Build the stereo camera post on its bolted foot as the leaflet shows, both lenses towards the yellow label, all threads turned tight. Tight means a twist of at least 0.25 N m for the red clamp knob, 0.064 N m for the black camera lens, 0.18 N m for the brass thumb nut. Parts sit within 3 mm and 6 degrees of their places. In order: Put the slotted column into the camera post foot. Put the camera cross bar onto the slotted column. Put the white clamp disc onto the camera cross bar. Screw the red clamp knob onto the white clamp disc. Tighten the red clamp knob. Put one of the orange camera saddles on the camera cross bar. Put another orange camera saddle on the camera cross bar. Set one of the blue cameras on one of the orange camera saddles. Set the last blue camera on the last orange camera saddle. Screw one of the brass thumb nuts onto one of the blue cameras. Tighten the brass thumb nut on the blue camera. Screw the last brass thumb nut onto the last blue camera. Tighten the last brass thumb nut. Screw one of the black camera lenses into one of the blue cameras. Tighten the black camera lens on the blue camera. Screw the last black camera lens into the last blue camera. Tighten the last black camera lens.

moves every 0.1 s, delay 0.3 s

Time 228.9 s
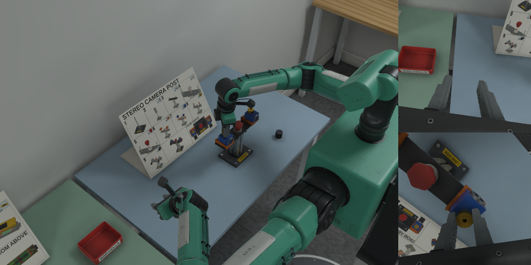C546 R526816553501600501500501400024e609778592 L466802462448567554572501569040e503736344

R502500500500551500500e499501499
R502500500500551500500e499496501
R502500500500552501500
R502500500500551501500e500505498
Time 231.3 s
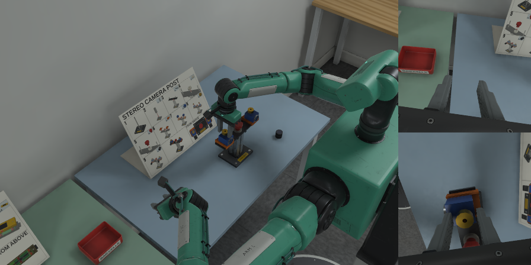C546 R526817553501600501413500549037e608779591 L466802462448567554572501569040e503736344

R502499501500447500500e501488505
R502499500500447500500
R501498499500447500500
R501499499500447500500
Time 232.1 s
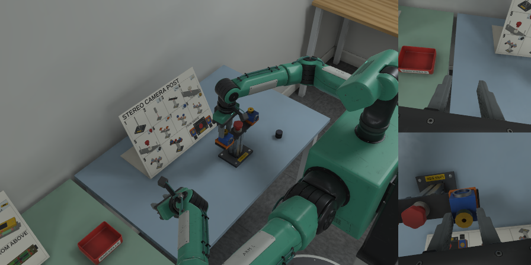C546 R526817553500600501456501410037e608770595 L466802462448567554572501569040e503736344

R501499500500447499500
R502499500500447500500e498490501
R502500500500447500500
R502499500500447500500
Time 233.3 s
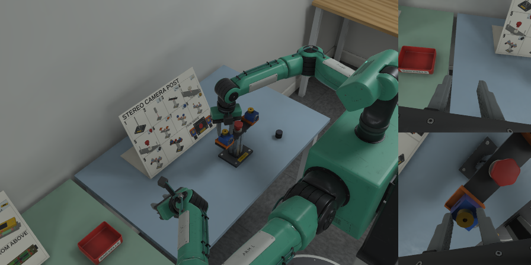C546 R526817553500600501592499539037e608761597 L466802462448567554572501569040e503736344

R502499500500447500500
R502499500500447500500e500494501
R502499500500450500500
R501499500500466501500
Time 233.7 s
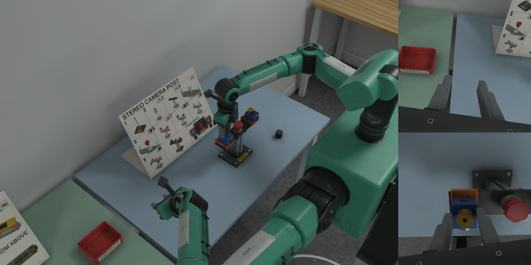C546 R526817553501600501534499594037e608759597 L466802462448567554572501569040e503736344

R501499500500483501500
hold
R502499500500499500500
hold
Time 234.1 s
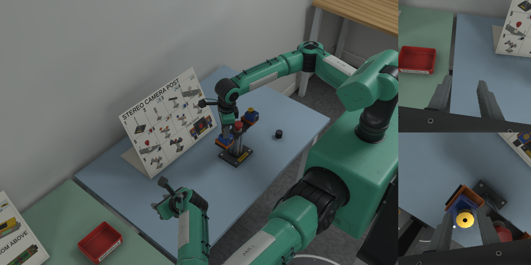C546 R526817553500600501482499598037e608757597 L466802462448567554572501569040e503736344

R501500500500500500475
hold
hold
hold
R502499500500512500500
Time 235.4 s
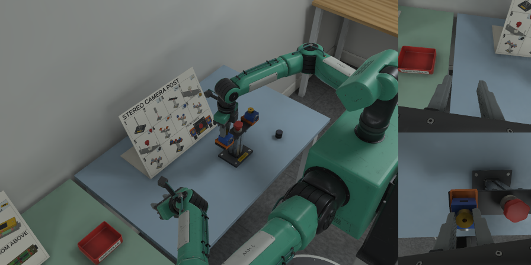C546 R526817554501600501569499572025e608760597 L466802462448567554572501569040e503736344

R501499500499554501500
R502499500500554501500
R502499500500554500500e500505499
R501499500500554500500
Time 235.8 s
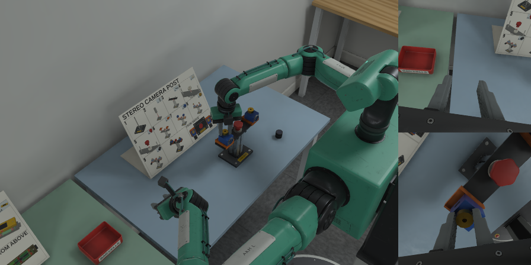C546 R526817554501600501600499499025e608762596 L467802462448567554572501569040e503736344

R501499500500554500500
R501499500500553501500
R501499500500553501500e499506498
R501499500500553501500
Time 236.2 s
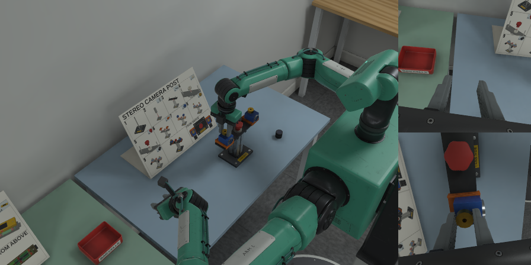C546 R526817553501600501567501425025e608765596 L467802462448567554572501569040e503736344

R501499500500555501500
R501499500499554500500
R501499500499554500500e500507498
R501499500500554501500
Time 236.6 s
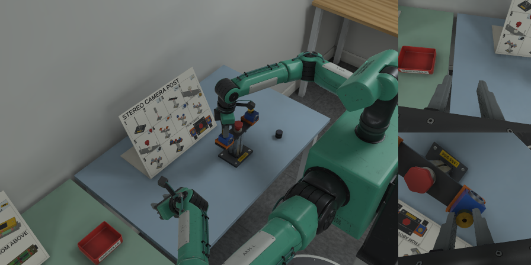C546 R526817553500600502491502400025e608769595 L467802462448567554572501569040e503736344

R501499500500554501500
R501499501500554501500
R501499501500554501500
R502499501500554500500e499509496
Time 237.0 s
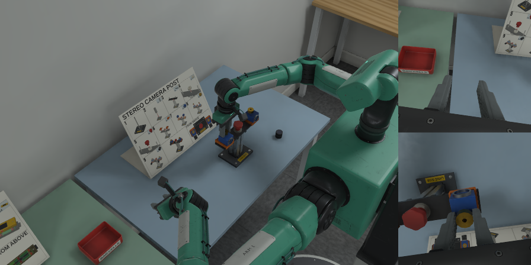C546 R526817553501600501421501439025e609773594 L466802462448567554572501569040e503736344

R501499501500553500500
R501499501500553501500
R501499500500554501500e499511495
R501499500500542500500
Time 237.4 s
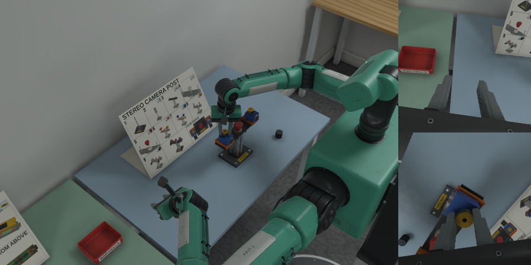C546 R526817553501600501401501517025e609777592 L466802462448567554572501569040e503736344

R501499500500519500500
hold
hold
R501499501500500501512
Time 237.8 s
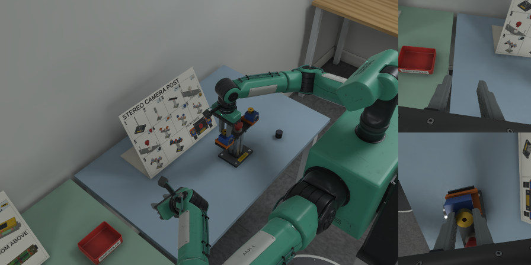C546 R526817553501600501433500574024e609781591 L467802462448567554572501569040e503736344

hold
hold
hold
R502500499500496500500
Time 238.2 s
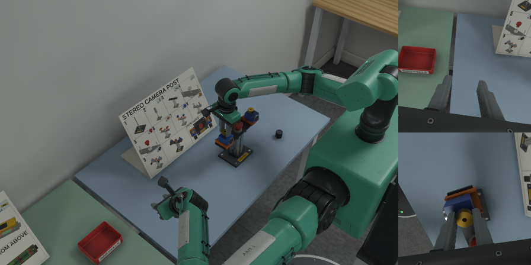C546 R526817554500600501435500576036e609781591 L466802462448567554572501569040e503736344

R502499499500477500500
R502499500500457500500
R501499501501449500500e499486505
R501499500500448500500
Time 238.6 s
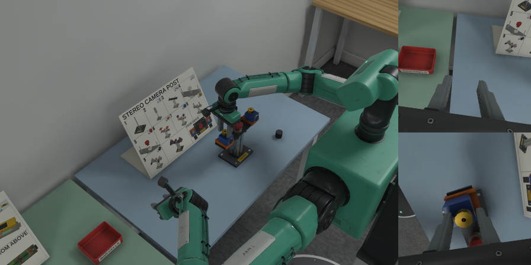C546 R526817553500600501429500571036e609780591 L466802462448567554572501569040e503736344

R501499500500446500500
R502499500500446500500
R502499500500448500500e499487504
R501499500500448500500
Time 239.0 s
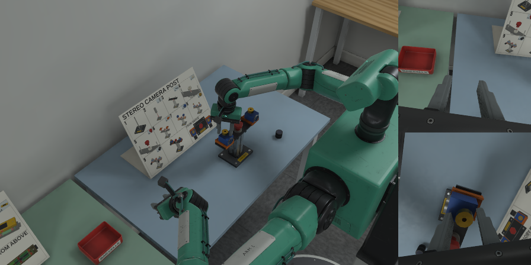C546 R526817553500600501400500501036e609775593 L466802462448567554572501569040e503736344

R502499500500447500500
R501499500500447500500
R502499500500446500500
R502499500500447500500e497490501
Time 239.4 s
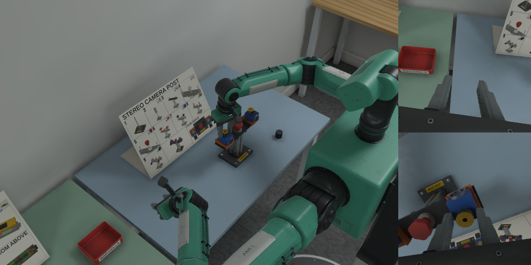C546 R526817553500600501430501428036e609771595 L466802462448567554572501569040e503736344

R501499500501447500500
R501499500501448500500
R502499499500448500500
R502498500500447500500
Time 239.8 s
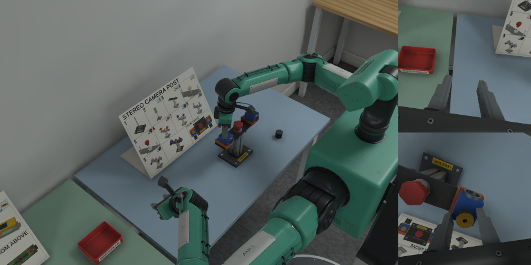C546 R526817554500600501505501400036e609767596 L466802462448567554572501569040e503736344

R501499500500446500500e498491501
R501500500500447500500
R501499500500448500500
R502499500500447500500
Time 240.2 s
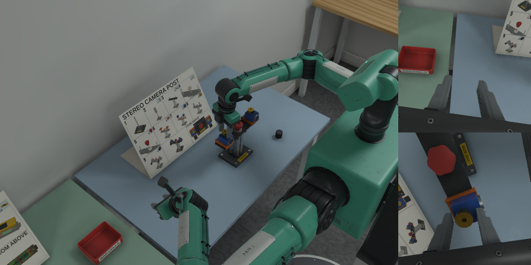C546 R526817553500600501576501435036e608764596 L466802462448567554572501569040e503736344

R502499500500447500500e497491500
R502499500501447500500
R501499500500447500500
R501499500500447500500
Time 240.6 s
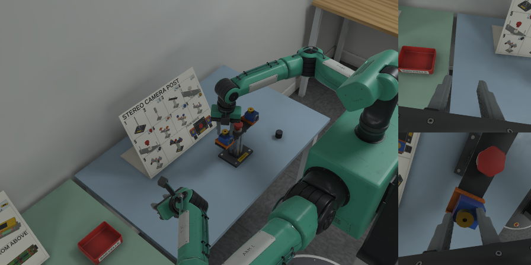C546 R526817553501600501599499510036e608761597 L466802462448567554572501569040e503736344

R501499500500447500500
R502499500500447500500e499495500
R502499500500448500500
R502499500500450500500
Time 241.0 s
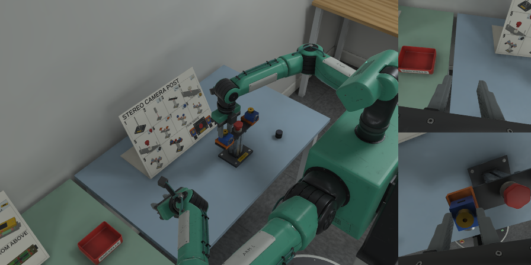C546 R526817553501600501561499579036e608759597 L466802462448567554572501569040e503736344

R501499500500465500500
R501499500500483501500
R501499500499494501500
hold
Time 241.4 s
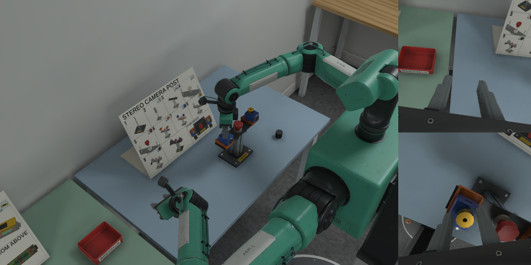C546 R526817553501600502490499600036e608757597 L466802462448567554572501569040e503736344

R502499500500500500500
R502499500500500500476
hold
hold
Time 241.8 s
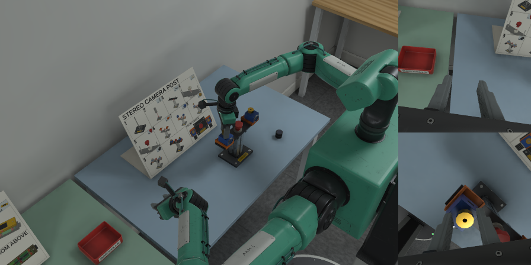C546 R526817553500600501481499598036e608757597 L467802462448567554572501569040e503736344

hold
R501500500500504500500
R501500500500523500500e498500499
R501500500500543500500
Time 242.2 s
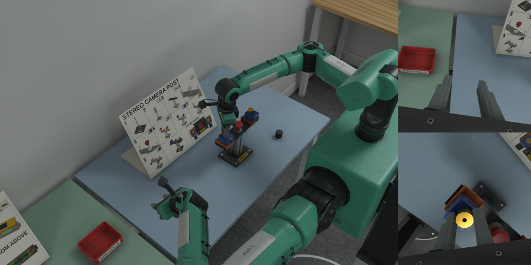C546 R526817554500600501481499598025e608757597 L466802462448567554572501569040e503736344

R501500500500552500500
R501500500500553500500e499504499
R501500500500554500500
R501500500500553500500
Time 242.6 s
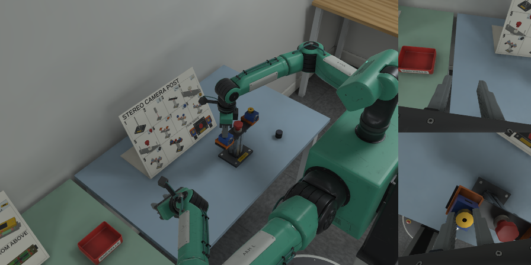C546 R526817554500600501525499597025e608758597 L467802462448567554572501569040e503736344

R501500500500554500500
R501500500500554500500e500505499
R501500500500554500500
R501500500500554501500
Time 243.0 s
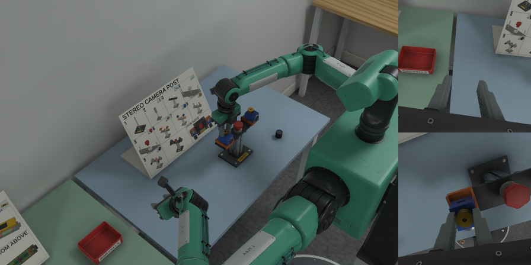C546 R526817553501600501588499548025e608761597 L467802462448567554572501569040e503736344

R501500500500554501500
R501500500500553500500e500506499
R501500500500554500500
R501500500500553501500
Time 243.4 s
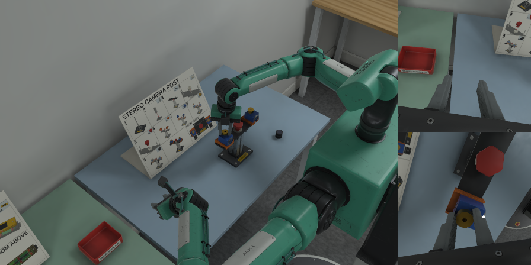C546 R526817553500600501595500468025e608763596 L467802462448567554572501569040e503736344

R501499500500553501500
R501499500500554501500e499505498
R501499500500554501500
R501499500500554501500
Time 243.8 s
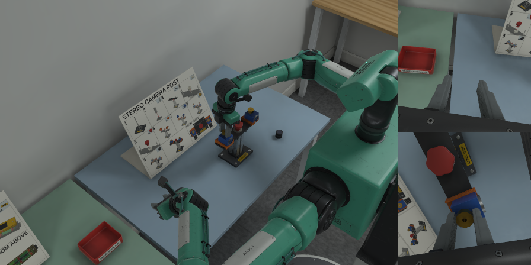C546 R526817553501600501541501409025e608767596 L466802462448567554572501569040e503736344

R502499500500554500500
R501499500500553501500
R501499500500553501500e500507498
R501499500499553501500
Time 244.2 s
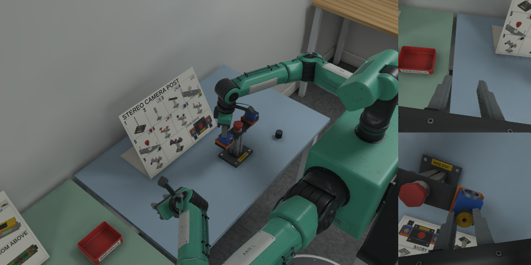C546 R526817553501600501461502408025e608770595 L466802462448567554572501569040e503736344

R501499500499554501500
R501499500500554501500
R501499501500554501500e500510496
R501500501500554501500
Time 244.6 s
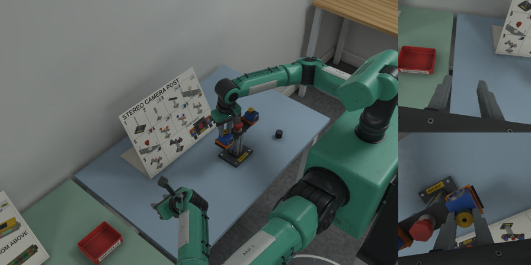C546 R526817553501600501406501466025e609774593 L467802462448567554572501569040e503736344

R501500501500554501500
R501499501500550501500e500510496
R501499501500531501500
R501499501500511501500
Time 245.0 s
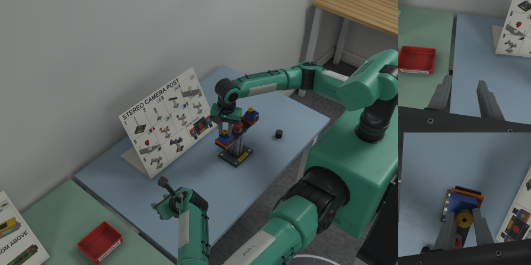C546 R526817553501600501411500546025e609779591 L467802462448567554572501569040e503736344

hold
hold
R502499501500499500511
hold
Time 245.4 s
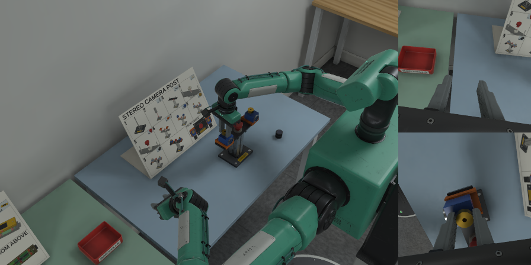C546 R526817553501600501435500576025e609781591 L467802462448567554572501569040e503736344

hold
hold
R501500499500496500500
R501500500500478500500
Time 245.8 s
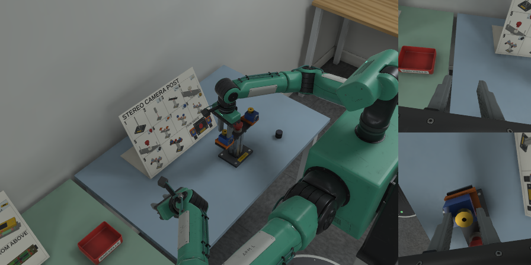C546 R526817554501600501434500575036e609781591 L466802462448567554572501569040e503736344

R501499500500458501500
R502499500500449501500e499487505
R502499500500446500500
R501499500500446500500
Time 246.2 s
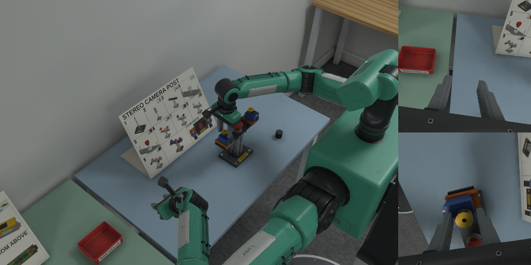C546 R526817554501600501419500558036e609779592 L466802462448567554572501569040e503736344

R501499499500447500500
R502499500500447500500e498488503
R502499500500448500500
R502499500500447500500
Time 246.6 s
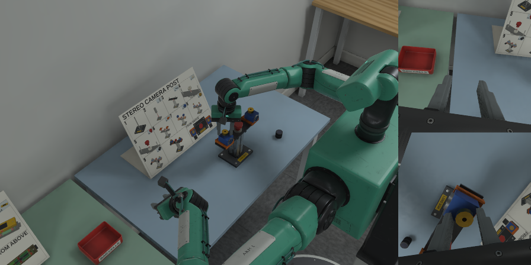C546 R526817553500600501402500480036e609774594 L467802462448567554572501569040e503736344

R501499500500447500500
R501499500501447500500e497490501
R501499500501447500500
R502499500500447500500
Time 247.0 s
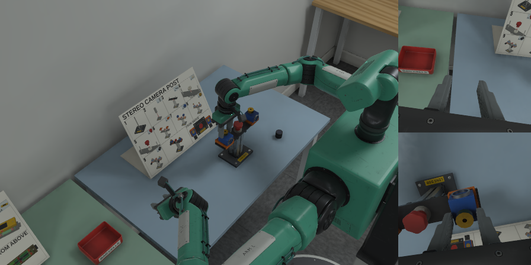C546 R526817553500600501447501415036e609770595 L467802462448567554572501569040e503736344

R502499500500447500500
R502499500500448500500e498491501
R501499500500448500500
R501499501500447500500
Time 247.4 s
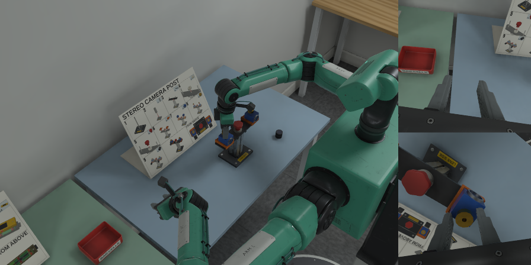C546 R526817553500600501525501403036e609766596 L466802462448567554572501569040e503736344

R502499500500446500500
R502499500500446500500e499492501
R501499500500447500500
R501499500501448500500
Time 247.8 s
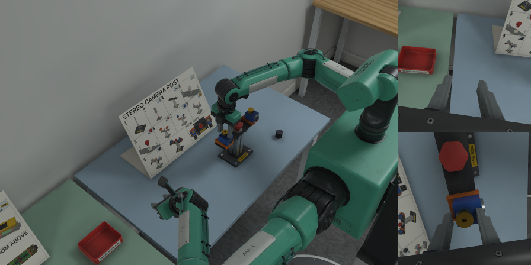C546 R526817554500600501587500451036e608763596 L466802462448567554572501569040e503736344

R501499499500447500500
R502499500500447500500e498494500
R502499500500448500500
R502499500500447500500
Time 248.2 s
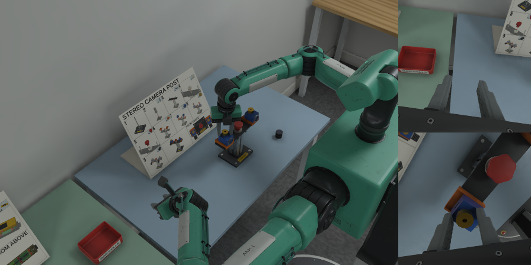C546 R526817553501600501595499530036e608761596 L466802462448567554572501569040e503736344

R501499500500446500500e499495500
R501499500500446500500
R501499500500450500500
R502499500500465500500 L502499499
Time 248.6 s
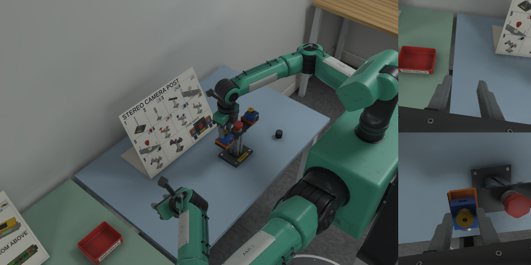C546 R526817553501600501544499590036e608758597 L467802462448567554572501569040e503736344

R502499500500483501500
R502499500499494501500
hold
R501500500500500500500
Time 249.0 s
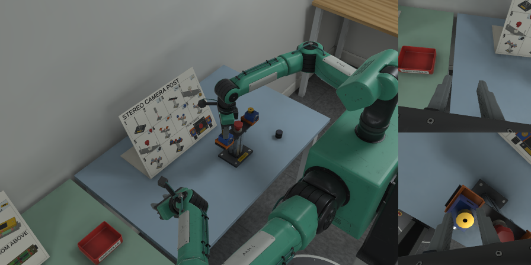C546 R526817553501600502484499599036e608757597 L467802462448567554572501569040e503736344

R501500500500500500476
Re497496499
hold
hold
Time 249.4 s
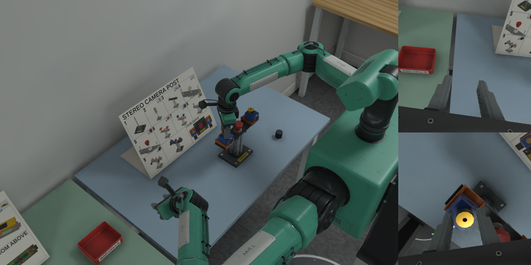C546 R526817553500600501481499598035e608757597 L467802462448567554572501569040e503736344

R502499500500504500500
R502499500500523500500
R502499500500543500500
R502499500500551500500
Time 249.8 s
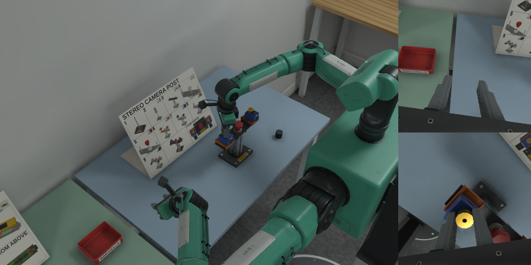C546 R526817554500600501482499598024e608756597 L467802462448567554572501569040e503736344

R502499500500553500500
R502499500500554500500e499503499
R501499500500554500500
R501499500500554500500
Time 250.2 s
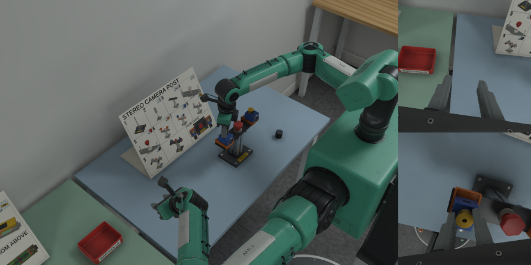C546 R526817554500600501544499590024e608759597 L466802462448567554572501569040e503736344

R501499500500554500500
R502499500500554500500
R502499500500553501500e500505499
R501499500500554501500
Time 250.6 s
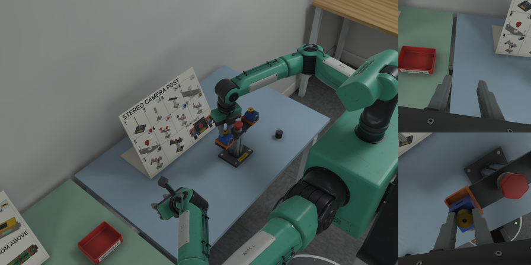C546 R526817554501600501596499528024e608761596 L467802462448567554572501569040e503736344

R501499500500554500500
R501499500500553500500e500505499
R501499500500553501500
R501499500500554501500
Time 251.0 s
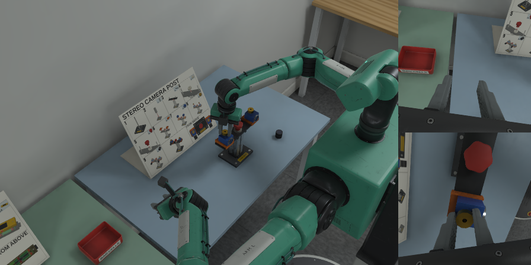C546 R526817553501600501586500449024e608764596 L467802462448567554572501569040e503736344

R501499500500554501500
R501499500500554501500e500507498
R501499500499553501500
R501499500499554500500
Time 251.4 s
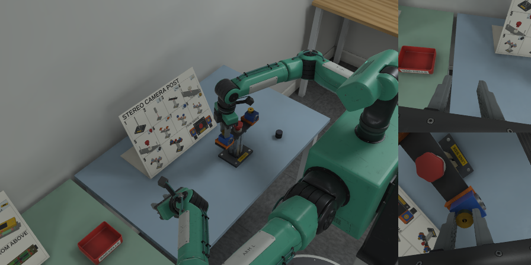C546 R526817553501600501521501402024e608767595 L467802462448567554572501569040e503736344

R501499500500554500500
R501499500500554501500e500507498
R501499500500554501500
R501499500500554501500
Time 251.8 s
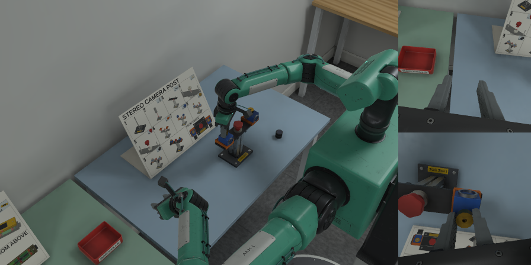C546 R526817553501600501443501418024e608771594 L467802462448567554572501569040e503736344

R501499501500554501500
R501499501500553501500e500509497
R501499501500553501500
R501499501500554501500
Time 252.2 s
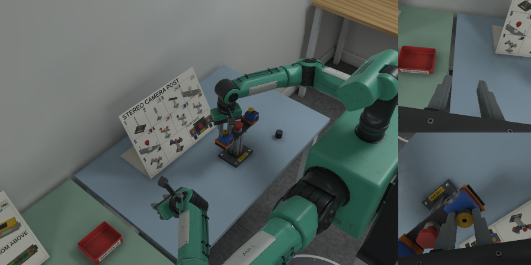C546 R526817553501600501401501486024e609775593 L467802462448567554572501569040e503736344

R501499501500550501500e500510496
R502499501500531501500
R502499501500511500500
R502499501500502500500
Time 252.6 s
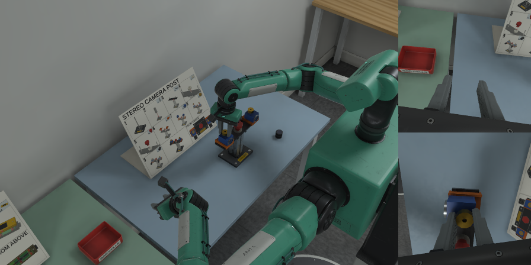C546 R526817553501600501422500562024e609780591 L467802462448567554572501569040e503736344

hold
R501499501500499500512
hold
hold
